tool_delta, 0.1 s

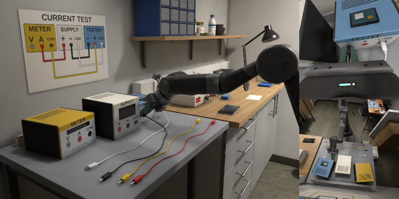R -31 317 1060, -60 67 44, 68 14 72, 11. Camera 369, 0 24 97, 100 2 0

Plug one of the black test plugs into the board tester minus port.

R501500501500502500489
